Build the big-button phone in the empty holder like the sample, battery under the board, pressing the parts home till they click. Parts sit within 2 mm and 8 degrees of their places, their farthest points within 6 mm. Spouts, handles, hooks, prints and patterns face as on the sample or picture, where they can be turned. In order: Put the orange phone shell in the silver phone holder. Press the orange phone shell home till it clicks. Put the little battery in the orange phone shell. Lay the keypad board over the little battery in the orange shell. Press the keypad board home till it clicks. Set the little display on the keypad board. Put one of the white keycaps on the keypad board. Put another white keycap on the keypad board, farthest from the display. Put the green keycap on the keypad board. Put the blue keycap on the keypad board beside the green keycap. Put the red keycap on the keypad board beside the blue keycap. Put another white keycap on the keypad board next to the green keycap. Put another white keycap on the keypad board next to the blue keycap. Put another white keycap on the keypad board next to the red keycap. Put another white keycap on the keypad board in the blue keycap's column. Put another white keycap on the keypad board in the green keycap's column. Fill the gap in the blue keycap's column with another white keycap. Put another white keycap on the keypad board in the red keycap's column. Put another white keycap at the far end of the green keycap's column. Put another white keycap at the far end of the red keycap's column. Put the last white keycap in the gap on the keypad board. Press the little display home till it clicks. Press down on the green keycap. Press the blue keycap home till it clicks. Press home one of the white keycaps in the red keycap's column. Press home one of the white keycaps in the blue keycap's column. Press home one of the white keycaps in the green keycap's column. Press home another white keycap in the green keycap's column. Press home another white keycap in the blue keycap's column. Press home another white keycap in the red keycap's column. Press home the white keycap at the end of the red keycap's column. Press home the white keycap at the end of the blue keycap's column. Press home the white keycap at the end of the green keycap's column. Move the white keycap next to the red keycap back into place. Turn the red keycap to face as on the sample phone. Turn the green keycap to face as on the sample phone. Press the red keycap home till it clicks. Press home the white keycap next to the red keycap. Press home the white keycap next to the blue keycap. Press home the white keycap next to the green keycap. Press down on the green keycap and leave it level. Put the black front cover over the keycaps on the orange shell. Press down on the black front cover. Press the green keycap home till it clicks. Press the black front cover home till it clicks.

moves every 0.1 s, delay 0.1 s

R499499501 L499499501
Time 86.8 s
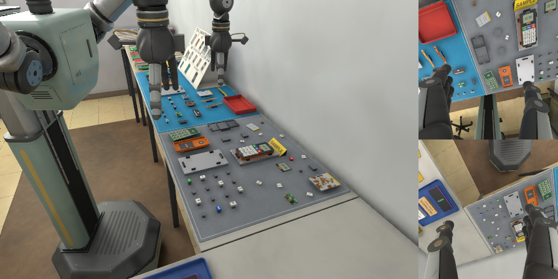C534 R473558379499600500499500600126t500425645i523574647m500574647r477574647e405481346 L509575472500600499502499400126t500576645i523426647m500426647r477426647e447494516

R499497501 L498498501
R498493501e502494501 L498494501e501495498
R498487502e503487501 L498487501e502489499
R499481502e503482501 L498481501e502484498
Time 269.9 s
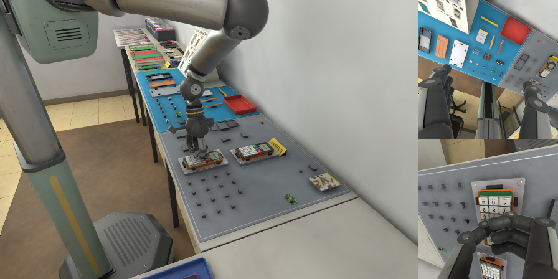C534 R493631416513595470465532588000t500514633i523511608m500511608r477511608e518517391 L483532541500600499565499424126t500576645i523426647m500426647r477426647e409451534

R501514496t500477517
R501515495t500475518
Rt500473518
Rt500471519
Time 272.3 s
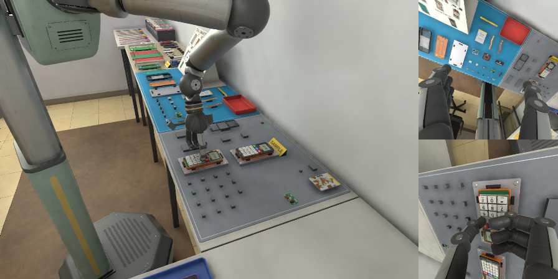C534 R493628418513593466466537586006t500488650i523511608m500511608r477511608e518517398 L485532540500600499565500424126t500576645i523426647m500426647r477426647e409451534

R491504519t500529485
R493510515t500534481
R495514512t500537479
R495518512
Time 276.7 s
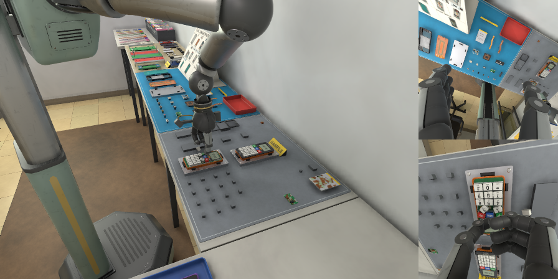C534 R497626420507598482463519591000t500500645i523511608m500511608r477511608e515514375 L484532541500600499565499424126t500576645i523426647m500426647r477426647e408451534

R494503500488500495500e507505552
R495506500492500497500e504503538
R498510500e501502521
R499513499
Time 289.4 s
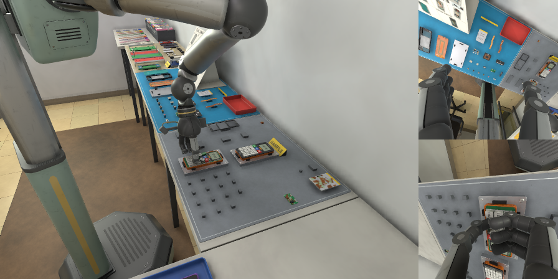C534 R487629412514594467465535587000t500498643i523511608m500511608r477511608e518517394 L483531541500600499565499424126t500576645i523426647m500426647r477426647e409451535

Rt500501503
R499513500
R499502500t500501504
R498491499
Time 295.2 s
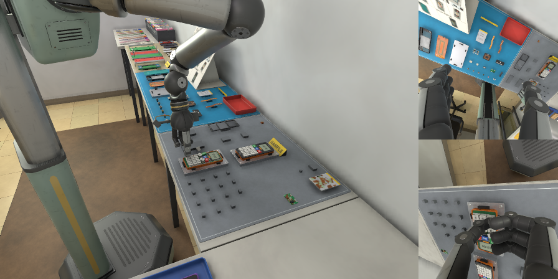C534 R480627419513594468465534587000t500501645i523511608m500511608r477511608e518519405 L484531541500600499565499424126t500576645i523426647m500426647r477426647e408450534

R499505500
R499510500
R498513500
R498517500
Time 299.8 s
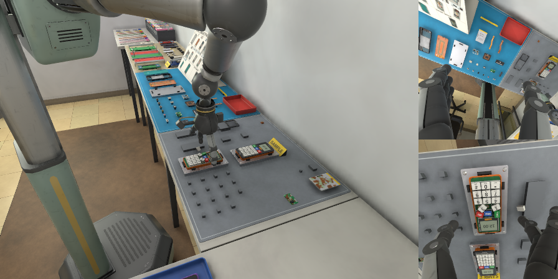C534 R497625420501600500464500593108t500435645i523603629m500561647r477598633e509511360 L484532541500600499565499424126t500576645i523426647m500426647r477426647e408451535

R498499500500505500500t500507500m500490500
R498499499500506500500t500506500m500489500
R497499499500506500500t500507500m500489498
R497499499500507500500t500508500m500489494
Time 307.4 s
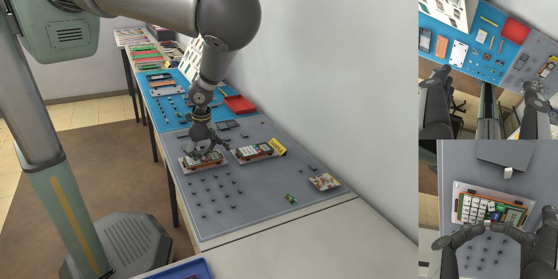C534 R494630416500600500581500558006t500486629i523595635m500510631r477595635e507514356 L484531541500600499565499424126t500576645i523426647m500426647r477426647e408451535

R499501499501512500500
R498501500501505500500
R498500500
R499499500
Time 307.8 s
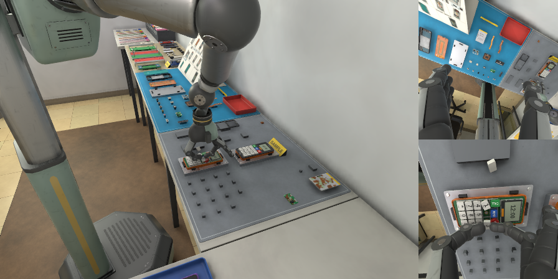C534 R494631415500600500593500537006t500486629i523595635m500510631r477595635e506514355 L484532541500600499565499424126t500576645i523426647m500426647r477426647e408451535

hold
hold
R499502499
R499504498
R498505499
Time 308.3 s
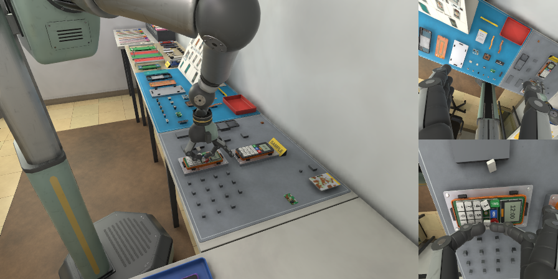C534 R494631415500600500593500537006t500486629i523595635m500510631r477595635e506514355 L484532541500600499565499424126t500576645i523426647m500426647r477426647e408451535

R498504500
R499502500
R499501500
hold
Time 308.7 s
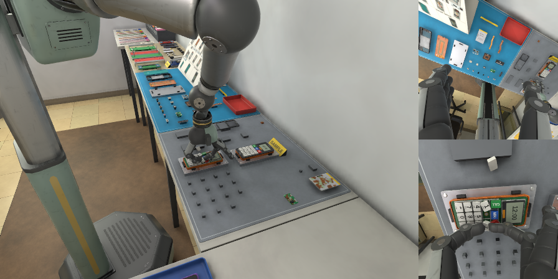C534 R494633415500600500593500537006t500485629i523595635m500509630r477595635e506515356 L484532541500600499565499424126t500576645i523426647m500426647r477426647e408451535

hold
R499500500499500500500t500501499m500499500
R498500500498500499500t500501500m500499500
Rt500499500m500501500
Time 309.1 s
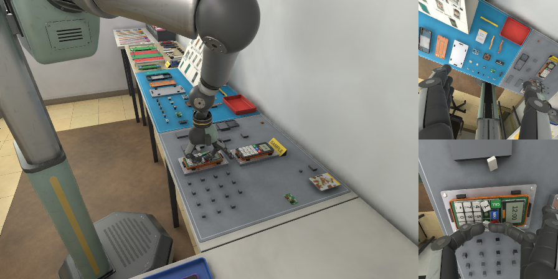C534 R494633415500600500593500537006t500485629i523595635m500509630r477595635e507515356 L484532541500600499565499424126t500576645i523426647m500426647r477426647e408451535

hold
Rt500498500m500502500
R499499500t500497500
R499496500500499500500t500493500i500501500m500507501
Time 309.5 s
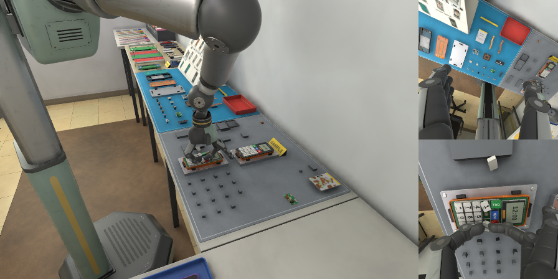C534 R494633415501600499593500537007t500485629i523595635m500509629r477595635e507515357 L484532541500600499565499424126t500576645i523426647m500426647r477426647e408451535

R500492500501495500500t500493500i500504497m500509501r500504497
R500492501500487500500t500497500i500505496m500507501r500506496
R501495502500478500500t500501500i500504496m500503501r500506495
R503498503500469500500i500503498
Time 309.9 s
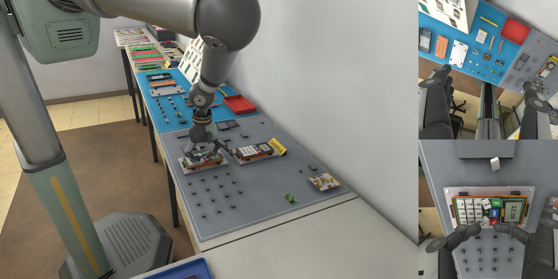C534 R494631415501600499589500546021t500479629i523597634m500517630r477598633e507514356 L484531541500600499565499424126t500576645i523426647m500426647r477426647e408451535

R504499502500463500500t500501500i500504496r500501499e503496505
R503499502500465500500r500502498
R502498502500472500500i500503497
R500499501500482500500r500504496
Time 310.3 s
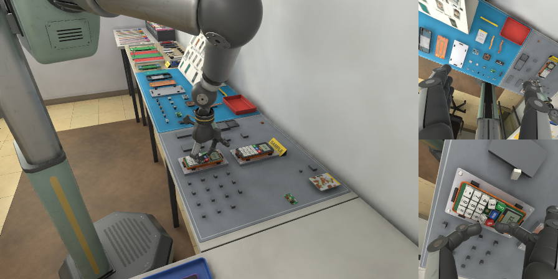C534 R496630416501600500556500583020t500480629i523600631m500518631r477599633e507513357 L484532541500600499565499424126t500576645i523426647m500426647r477426647e408450535

R500499501500491500500r500504496
R499499500500496500500
hold
R499499500
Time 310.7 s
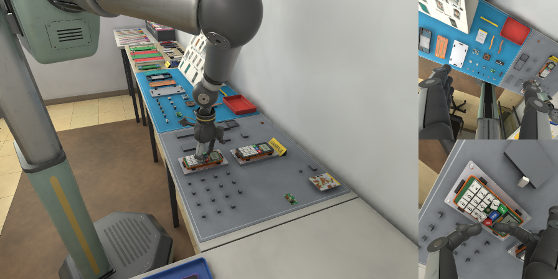C534 R497630416500600500539500592020t500480629i523602629m500518631r477598633e507513357 L484532541500600499565499424126t500576645i523426647m500426647r477426647e408450535

Rr500504496
R499499500500499500500
R499499500500492500500
R499499500500484499500
R499500501501476499500r500504496
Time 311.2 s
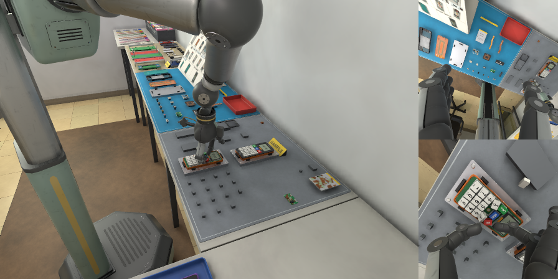C534 R497630416500600500534500594020t500480629i523602629m500518631r477598633e507513357 L484532541500600499565499424126t500576645i523426647m500426647r477426647e408450535

R499501500501473500500r500506494
R499501500500476500500
R499502500500482500500r500504496
R499503500500490500500r500504496
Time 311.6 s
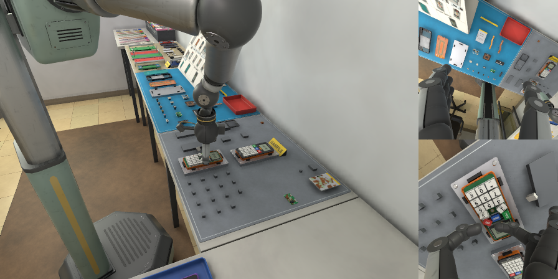C534 R497631416500600501498499600020t500480629i523602629m500518631r477599633e507513356 L484531541500600499565499424126t500576645i523426647m500426647r477426647e408450535

R499504500
R499504500r500504496
R499503500
hold
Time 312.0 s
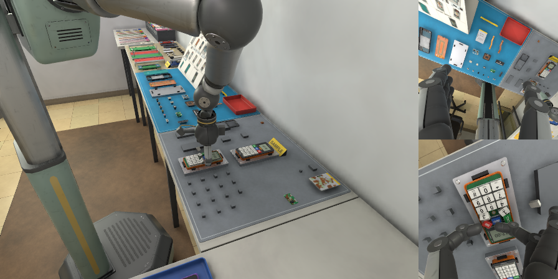C534 R497633416500600501489499599020t500480629i523602629m500518631r477598633e507514357 L484532541500600499565499424126t500576645i523426647m500426647r477426647e408450535

hold
Rt500502500m500499500
Rt500505500m500495500
hold
Rt500499500
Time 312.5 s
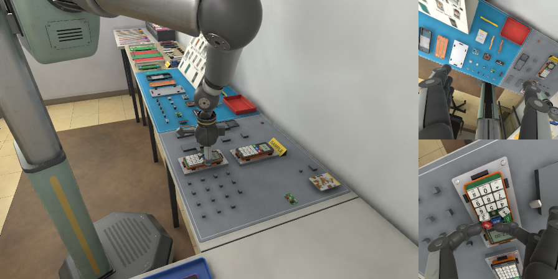C534 R497633416500600501490499599017t500482629i523602629m500516630r477598633e507514357 L484532541500600499565499424126t500576645i523426647m500426647r477426647e408450535

hold
Rt500500499i500499501r500503497
Rt500502499i500496503r500502498
Ri500496504r500502499
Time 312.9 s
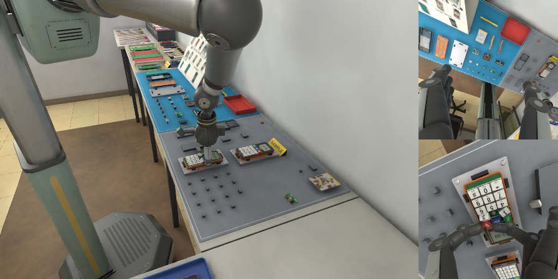C534 R497633416500600501490499599014t500481629i523602630m500513630r477598633e507514357 L484532541500600499565499424126t500576645i523426647m500426647r477426647e408451535

Ri500496503
Ri500496503r500502499
hold
Rm500498499
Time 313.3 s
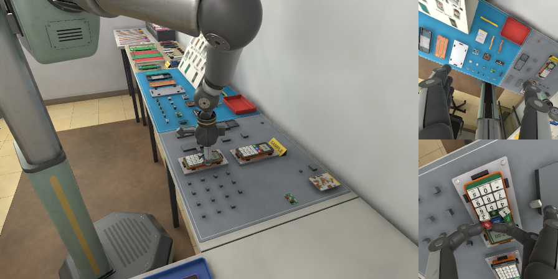C534 R497633416500600501490499599014t500482629i523596634m500514630r477599632e507514357 L484532541500600499565499424126t500576645i523426647m500426647r477426647e408450535

hold
R500499500
R502499500
R502499500
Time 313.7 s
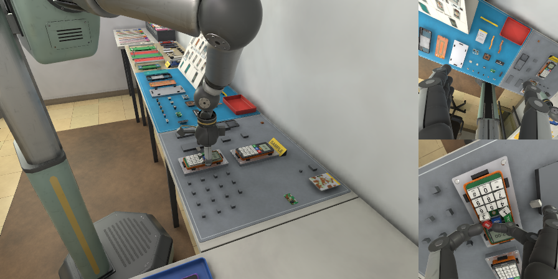C534 R498633416499600501490499599014t500482629i523596635m500513630r477597634e507514357 L484532541500600499565499424126t500576645i523426647m500426647r477426647e408450535

R501498500
R501496500t500501500i500499501m500499500r500501499
R501494500t500501500
R499494500t500503500i500507494m500499501r500506495
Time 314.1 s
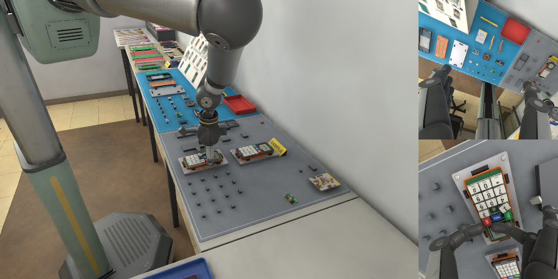C534 R499632416500600501490499599011t500483628i523595635m500512629r477597634e507513357 L484532541500600499565499424126t500576645i523426647m500426647r477426647e408450535

R499496500t500505500m500496501
R499498500i500506495
Rt500504500m500495500
Rt500504500m500495500
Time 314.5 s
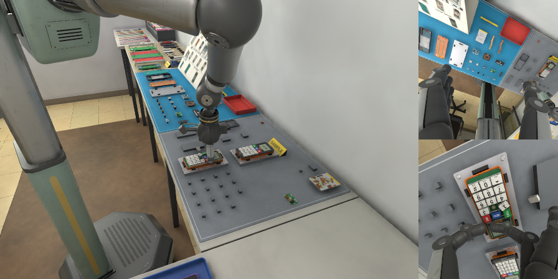C534 R499631416500600501490499599002t500488628i523602629m500508630r477602630e507513356 L484531541500600499565499424126t500576645i523426647m500426647r477426647e408450535

Rt500504500
Rt500504500
Rt500501500m500503500
R498499500500498500500t500496500m500506500
R497498500500495500500t500492500m500509499
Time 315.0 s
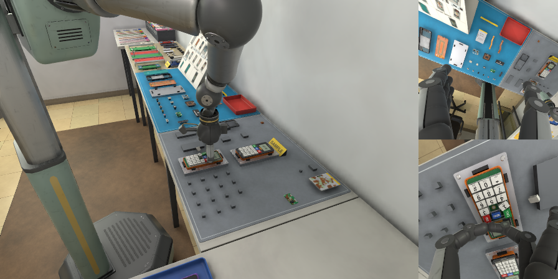C534 R499631416500600501490499599000t500491629i523603629m500506631r477602630e507513356 L484532541500600499565499424126t500576645i523426647m500426647r477426647e408450535

R495498500499491499500
R494498500499486499500
R494498500499486500500
R495499500499490500500
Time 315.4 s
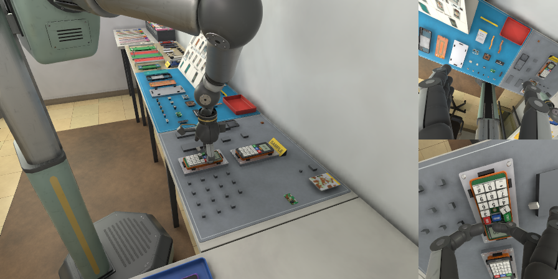C534 R497631416500600500473500596014t500484629i523603629m500515630r477602630e507513357 L484532541500600499565499424126t500576645i523426647m500426647r477426647e408450535

R497499500500495499500
R498499500
R498499500500500500500
hold
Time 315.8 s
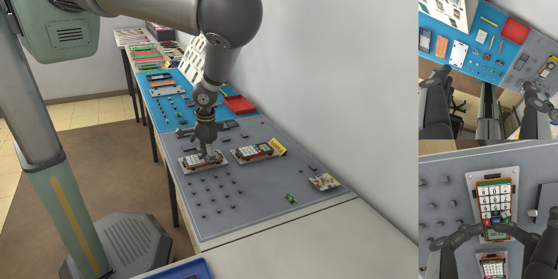C534 R497630416500600500467500594014t500483629i523603629m500515630r477602630e507513357 L484532541500600499565499424126t500576645i523426647m500426647r477426647e408450535

hold
R499502500
R499506500
R499506500
R499504500
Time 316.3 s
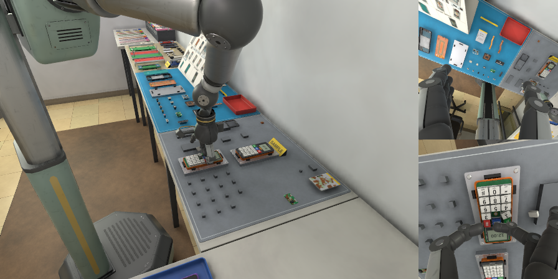C534 R497632416500600500467500594014t500483629i523603629m500515630r477602630e508514357 L484532541500600499565499424126t500576645i523426647m500426647r477426647e408450535

hold
R499500500
Rm500501501
hold
Rt500501500
Rt500505500m500497501
Rm500496501
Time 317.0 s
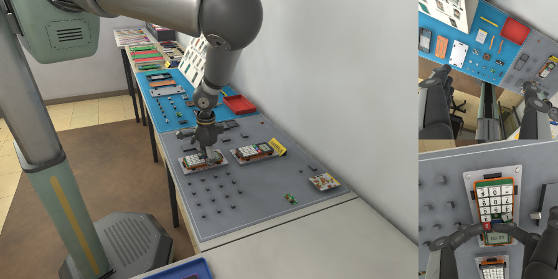C534 R497633416500600500467500594014t500484629i523603629m500515630r477602630e508514358 L484532541500600499565499424126t500576645i523426647m500426647r477426647e408450535

Rt500505500
Rt500499500m500496501
Rm500496501
Rm500496501
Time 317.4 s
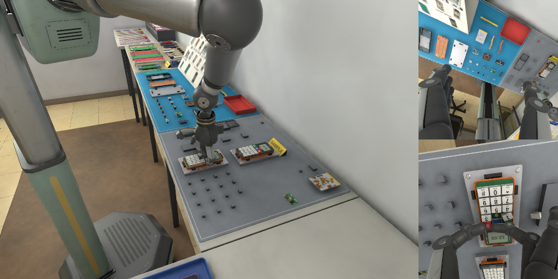C534 R497633416500600500467500594007t500487629i523603629m500511630r477602630e508514358 L484532541500600499565499424126t500576645i523426647m500426647r477426647e408451535

Rm500495501
Rm500495500
Rt500502499i500499501m500499499r500499500
Ri500496503r500498502
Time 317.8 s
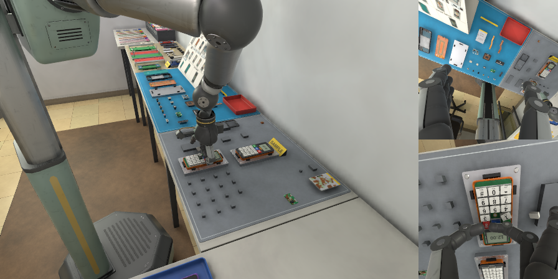C534 R497633417500600500467500594006t500484629i523603629m500508631r477602630e508514358 L484532541500600499565499424126t500576645i523426647m500426647r477426647e408451535

Ri500495504r500498502
Ri500495504
hold
Ri500497502r500499501
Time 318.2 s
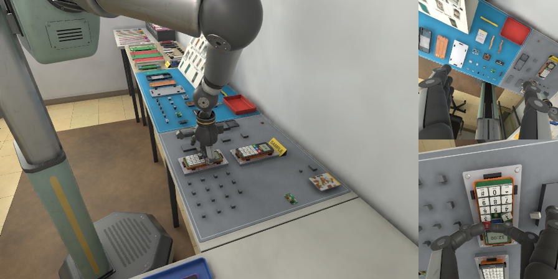C534 R497633416500600500467500594007t500485629i523598633m500509630r477599632e508514358 L484532541500600499565499424126t500576645i523426647m500426647r477426647e408451535

hold
R498498500
R498495500
R499491500500493500500
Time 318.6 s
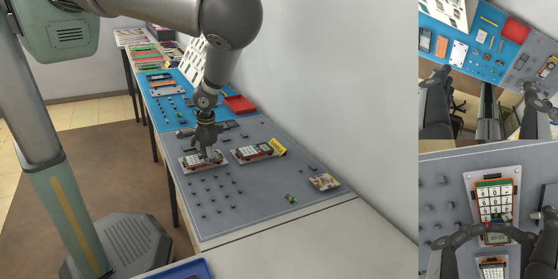C534 R497633416500600500467500594006t500485629i523595635m500509630r477599633e508514358 L484532541500600499565499424126t500576645i523426647m500426647r477426647e408451535

R498489500500484500500
R498492500500473500500
R498496499500462500500e501496502
R499498499500454499500
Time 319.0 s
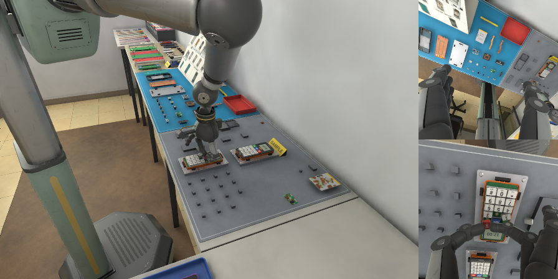C534 R497629416500600500440500580006t500486629i523595635m500509630r477598633e507513356 L484531541500600499565499424126t500576645i523426647m500426647r477426647e408450535

R499499500500451499500
R498500499499450499500
R499499499499449499500
R498499499499454500500
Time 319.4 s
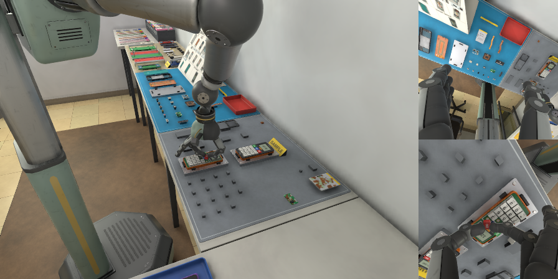C534 R497629416500600500402500518006t500486629i523595635m500509630r477598633e507512356 L484532541500600499565499424126t500576645i523426647m500426647r477426647e408450535

R498500500500460500500
R499502500500471500500
R499503499500485499500
R498502500500494499500
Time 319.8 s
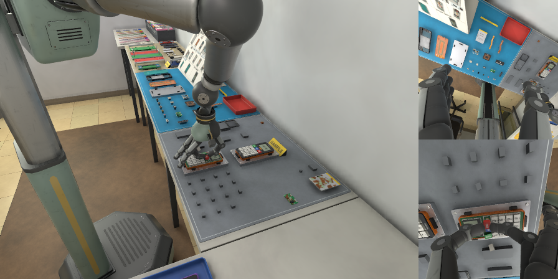C534 R497630415500600500406500466006t500486629i523595635m500509630r477598633e507512357 L484532541500600499565499424126t500576645i523426647m500426647r477426647e408450535

R498500500500498500500
hold
hold
R499502500
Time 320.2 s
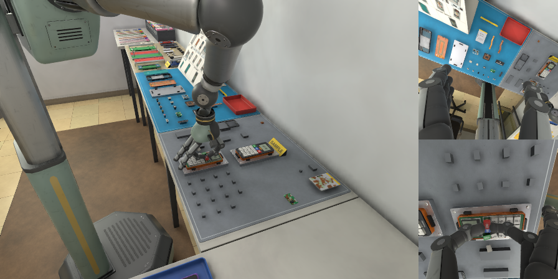C534 R496631415500600500407500463006t500486629i523595635m500509630r477598633e507512357 L484532541500600499565499424126t500576645i523426647m500426647r477426647e408450535

R499505500
R499505500
R499503500
hold
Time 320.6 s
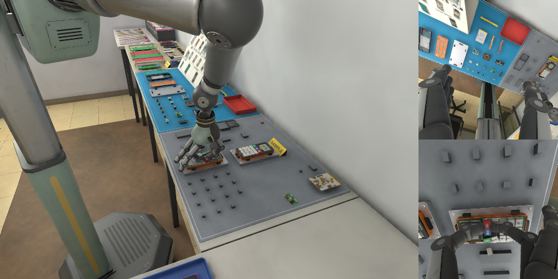C534 R497633415500600500407500463006t500485629i523595635m500509630r477598633e508513357 L484532541500600499565499424126t500576645i523426647m500426647r477426647e408450535

hold
R499500500501500500500
Rt500501500m500499500
Rt500499500m500501500
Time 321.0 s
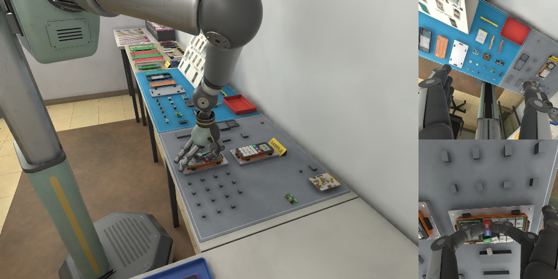C534 R497633415500600501407500463006t500485629i523595635m500509630r477598633e507513357 L484532541500600499565499424126t500576645i523426647m500426647r477426647e408450535

hold
R499496500t500498500m500502500
R498493500500502500500t500498500
R497493502500509500500t500497500i500502498m500505501r500501499
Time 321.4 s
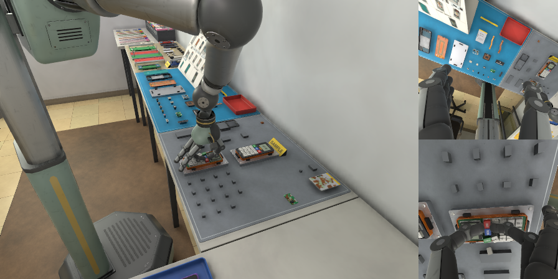C534 R497632415500600501407500463009t500484629i523595635m500510630r477598633e507513357 L484532541500600499565499424126t500576645i523426647m500426647r477426647e408450535

R495495504500518500500t500496500i500505497m500507501r500503498
R493497507500530500500t500498500r500503497
R491499509500541500500i500504497r500503497
R490500510500547500500i500502498r500503498
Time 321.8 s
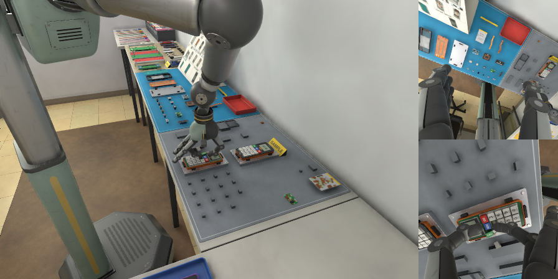C534 R495630418500600501400500498018t500481629i523600631m500517631r477600631e507513357 L484531541500600499565499424126t500576645i523426647m500426647r477426647e408450535

R490499511500548500500i500502498
R490499509500544501500i500504496e507502513
R492499507500537501500i500504496e505502512
R495499505500524500500r500502498
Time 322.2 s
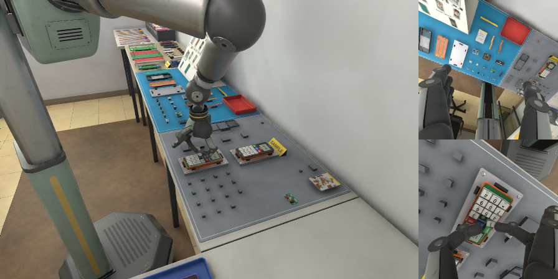C534 R491631422500600500421500561019t500481629i523600632m500518631r477601631e510515362 L484532541500600499565499424126t500576645i523426647m500426647r477426647e408450535

R496499502500512500500i500503498r500502498
R498499501500505500500
hold
hold
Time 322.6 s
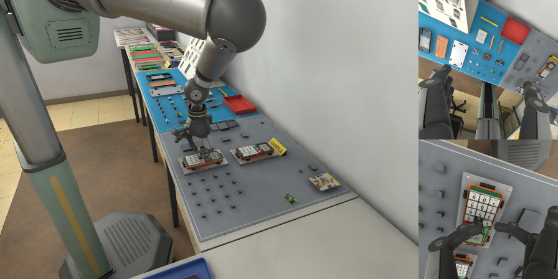C534 R490631423500600500433500574019t500481629i523602630m500518631r477601631e510516364 L484532541500600499565499424126t500576645i523426647m500426647r477426647e408450535

R499503501500501500500r500503497
R500506501500502500500
R500506501
R499503500
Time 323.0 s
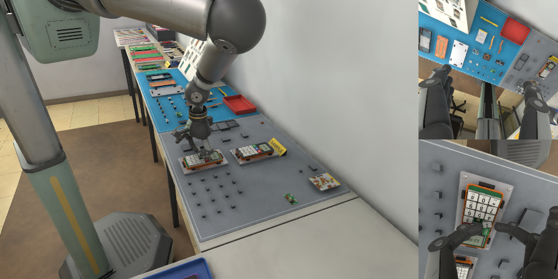C534 R490632423500600500435500576019t500481629i523602629m500518631r477601631e511517364 L484532541500600499565499424126t500576645i523426647m500426647r477426647e408450535

R498501500
hold
hold
Rt500501501m500498500r500502498
Rt500504501m500495500
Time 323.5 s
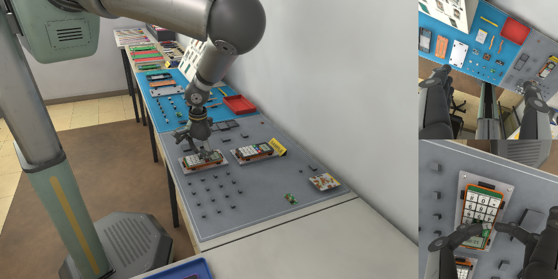C534 R490633423500600500434500575019t500481629i523603629m500518631r477601631e511517365 L484532541500600499565499424126t500576645i523426647m500426647r477426647e408450535

Rm500495500
Rt500504500m500495500
Rt500503500m500495500
Rt500499500i500499501m500498499r500502498
